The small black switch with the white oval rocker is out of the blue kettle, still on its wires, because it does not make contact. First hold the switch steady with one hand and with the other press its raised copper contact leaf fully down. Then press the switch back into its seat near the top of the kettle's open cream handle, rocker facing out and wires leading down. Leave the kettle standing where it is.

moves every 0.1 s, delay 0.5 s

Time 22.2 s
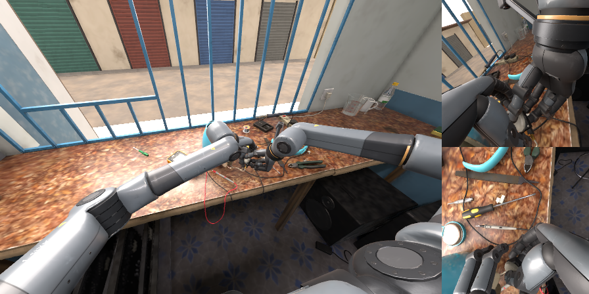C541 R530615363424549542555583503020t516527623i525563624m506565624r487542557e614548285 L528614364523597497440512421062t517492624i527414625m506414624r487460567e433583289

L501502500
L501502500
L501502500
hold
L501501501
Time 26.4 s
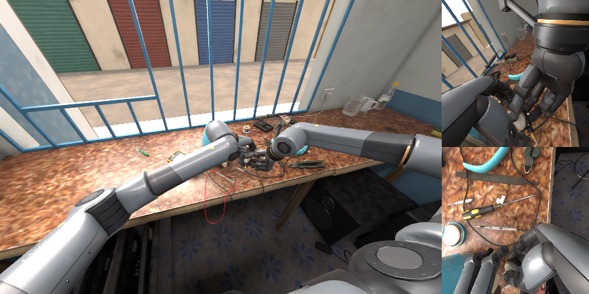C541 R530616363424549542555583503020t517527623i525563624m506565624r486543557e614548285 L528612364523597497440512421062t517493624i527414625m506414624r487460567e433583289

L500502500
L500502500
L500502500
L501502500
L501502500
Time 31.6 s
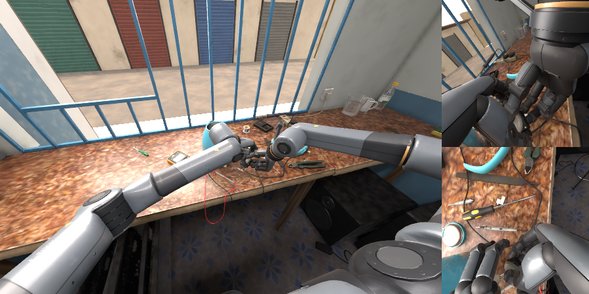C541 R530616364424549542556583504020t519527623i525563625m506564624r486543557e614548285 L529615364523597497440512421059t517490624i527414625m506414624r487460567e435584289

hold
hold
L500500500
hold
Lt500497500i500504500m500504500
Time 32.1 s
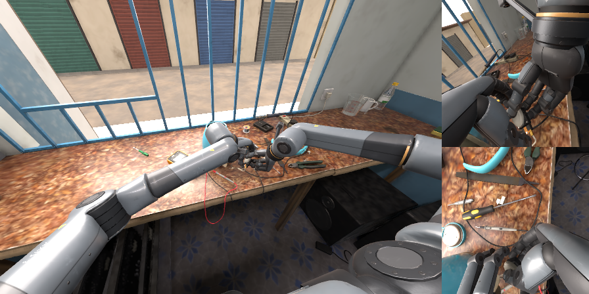C541 R531616364424549542556583503020t519527623i525563625m506564624r486543557e614548285 L527614363523597497440512421061t517492624i527414625m506414624r487460567e432584288

Lt500492500i499510500m500510500
L501499500501501500500t500490500i499511500m500512500
L502499501t500500499i500501500m500501500
L502500501t500495499i500502499m500502499r500500499
Rt500523492 L502502500501500499500t500498500i500503500m500502500r500500499
L501502499t500496500m500504500r500500501
L500502498i500501500m500500501r500500501
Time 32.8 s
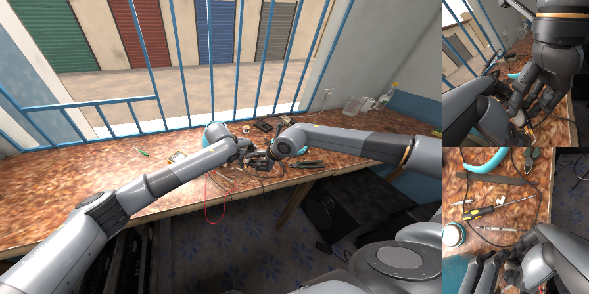C541 R531616364424550542556583503020t518527623i525563625m506564624r486543557e614548285 L527614363523597497440512421050t517487624i526421625m506420625r487460567e432584289

L500502498500501500500t501491499i500504499m500504499r500500499
Lt500501500i500501500m500501500r500500499
Lt500495499i500503500m500503499r500500499
Lt500502501i500500501m500500501r500500501
L499500500t500501500i500504500m500504500
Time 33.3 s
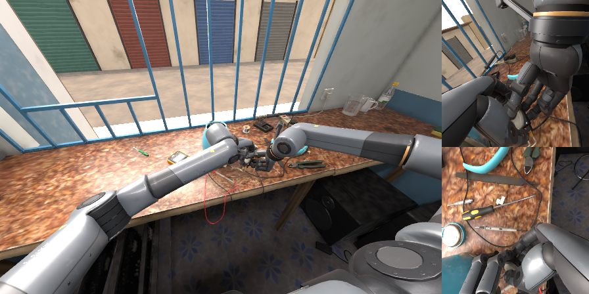C541 R531616364424550542556583503020t517527623i525563625m506565624r486543557e614548285 L528615363524597499439514422040t517482624i526426625m506425624r487460567e432585288

Li500505500
Lt500501500i499506500m500505500
Lt500499500i500501500m500499500
Lt500494499i500503499m500502499r500500499
Lt500492499i500504499r500500497
Lt500491499i500505499m500504499
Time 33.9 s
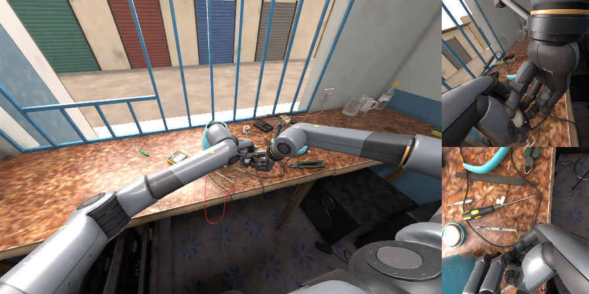C541 R531616363424550542556583503020t516527623i525563625m506565624r486543557e614548285 L528615363523597499438514422034t517480624i526429625m506429624r487460567e432585288

Lt501491499i500506499m500505499r500500497
Lt501490499i499507499m500506499r500500497
Lt501489498i499508498r500500497
Rt503520494i499491497m500491496 Lt501488498i499509498m500507498r500500497
Rt501508498i500496499m500496499 Lt501486497i499510498
Rt500499500i500501500m500501500 Lt501485497m500508498r500499498
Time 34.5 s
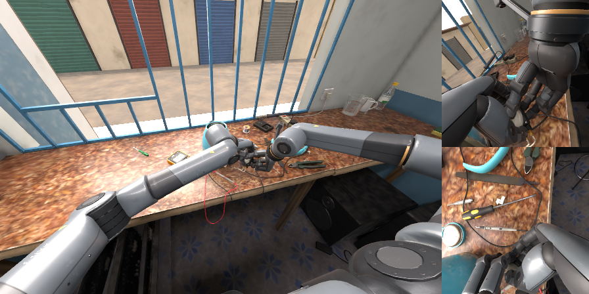C541 R531616364424549542556583503020t516527623i525563625m506565624r486543557e614548285 L528615363524597499438514422031t517477623i526430625m506430624r487460564e432585288

Ri500501500
Rt500499500i500502500m500502500 Lt502483496i499511497m500509497r500499498
Rt500498500i500502500m500502500
Rt500496500i500505500m500504500
Rt500493500i501509500m500506500r500499504 Li499510497m500508497r500499498
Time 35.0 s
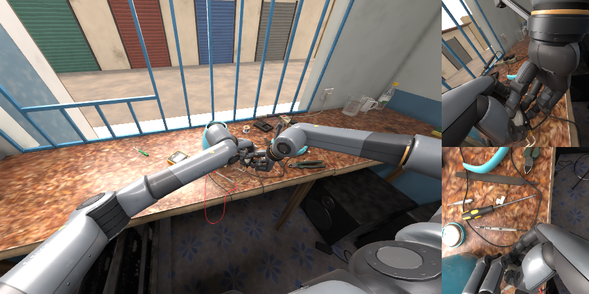C541 R531616363424550542556583503022t516526623i525564625m506566624r486543557e614548285 L528615363524597499438514422029t517477624i525431625m506431624r487459560e432585288

Rt500495500r500497506
Rt500498500r500498507 Lt502487497i499507498m500506498r500499499
Rm500502500r500499505 Lt502488497
Rr500500504
Lm500505498
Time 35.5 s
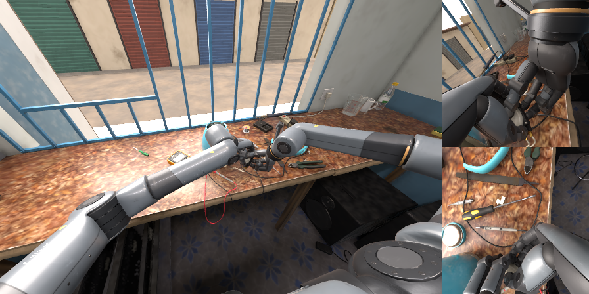C541 R531616364424549542556583503032t516521623i526570625m506571624r486543558e614548285 L528615363523597499438514422029t517477624i525432625m506432624r487458557e432585288

hold
hold
hold
hold
R503497498
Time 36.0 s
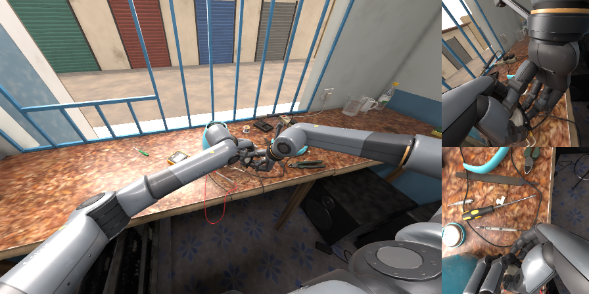C541 R531616364424550542556583503039t516519623i526575625m506574624r487540566e614548285 L528615363523597499438514422029t517478623i525432625m506432624r486457556e432585288

R508494495
R515488491
R521483487 L500500499501500500500
R525476486
R525471486
R519473489
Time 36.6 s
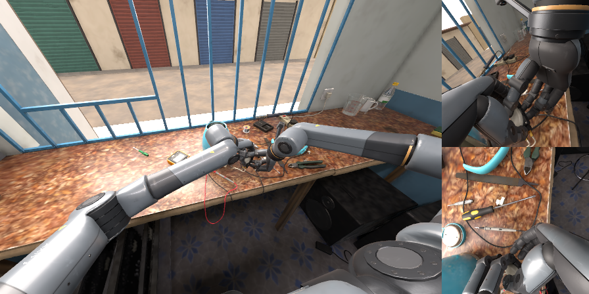C541 R532615363424550542556583503039t516519623i526575625m506574624r487540566e614546283 L528615363523597499438514422029t517478623i525432625m506432624r486457556e432585288

R512481493
R506490497
L500500501
R500499500
hold
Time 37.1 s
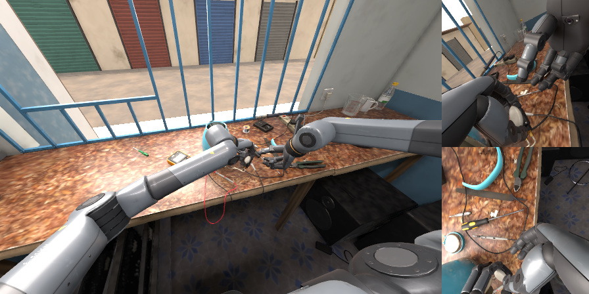C541 R544602356424550542556583503039t516519623i526575625m506575624r487540566e614526269 L528615363523597499438514423029t517478623i525432625m506432624r486457556e432585288

hold
hold
Rt503501501i500502500
Rt523510500i501515500m500509502r500499504
Rt546532490i504539493m500526503r500504526
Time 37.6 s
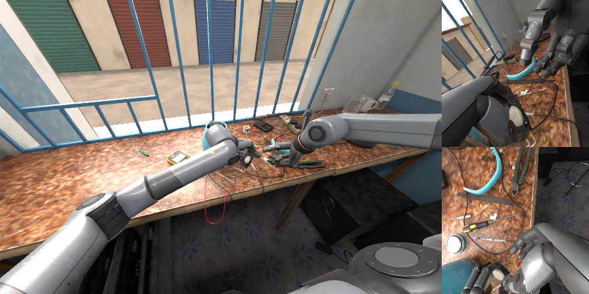C541 R546600355424550542556583503039t516519623i526575625m506575624r487540566e613523266 L528615363523597499438514423029t517478623i525432625m506432624r486457556e432585288

Rt550552473i506553482m500559491r498539551
Rt528563458i505546477m500561482r492591535
Rt496556460i503528480m500547476r492595505
Rt486533476i502514487
Rt489513491i501507493m500508492r498520486
R500500500t493505497m500503496r499509492
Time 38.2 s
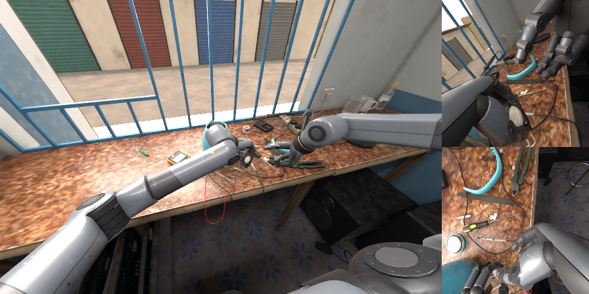C541 R546600355424550542556583503044t552537620i529602623m506593628r487540583e613523266 L528615363523597499438514423029t517478623i525432625m506432624r486457556e432585288

hold
Re503505499
Rm500501499r500502497
Re504508500
hold
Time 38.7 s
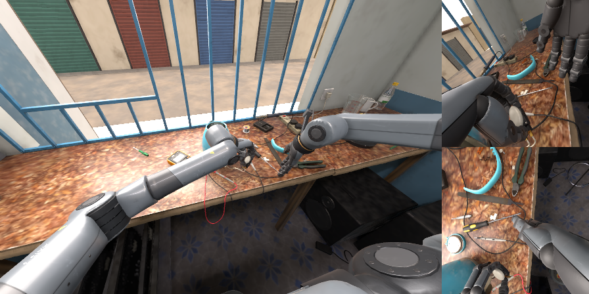C541 R546600355424550542556583503029t562601575i533642597m506651603r479639602e613523266 L528615363523597499438514423029t517478623i525432625m506432624r486457556e432585288

Rr500501498e503507500
R500501499r500501498
Rr500502497e503506499
Rr500502497
Re502506500
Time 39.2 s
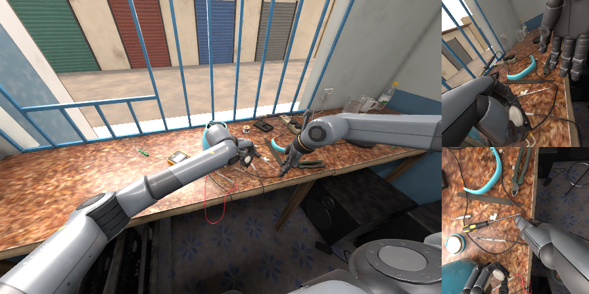C541 R546600355424549542556583503028t559603574i533643597m506653601r478643598e615526266 L528615363523597499438514423029t517478623i525432625m506432624r486457556e432585288

hold
Re502506500
hold
Re502505499
hold
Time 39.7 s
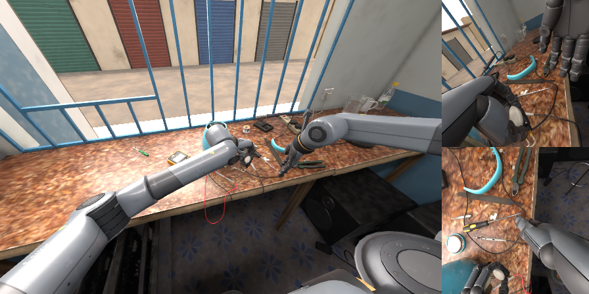C541 R546600355424549542556583503028t559603574i533643597m506653601r478642600e616529265 L528615363523597499438514423029t517478623i525432625m506432624r486457556e432585288

R501498502498503501500 L500499499501497500500
R503497503495506502500 L499498497503492501500
R505493507490511504500 L497497495506486502500
R507489511485518506500 L495495494508481503500t500487497m500506498
R508486518481523508500 L494493494509478503500t501485497m500507498
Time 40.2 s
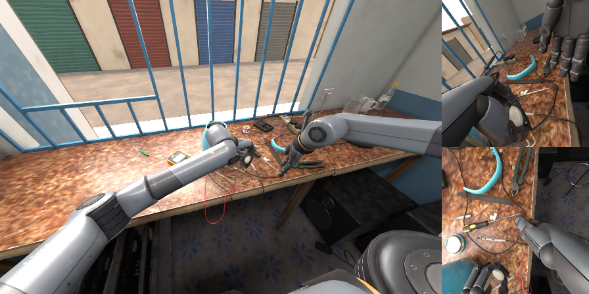C541 R546600355424549542556583503028t559603574i533643597m506653601r478641601e617532265 L528615363523597499438514423029t517478623i525432625m506432624r486457556e432585288

R509484524478526509500 L493491494509478503500t501483497i499509498
R507483531477527509500 L492490495509478503500t502482496m500508497
R504484536477527509500e482496540 L492490496509477503500
R499487538477527509500 L492489497510477503500t502483496
R496489539478527509500 L491489499510477504500e516498503
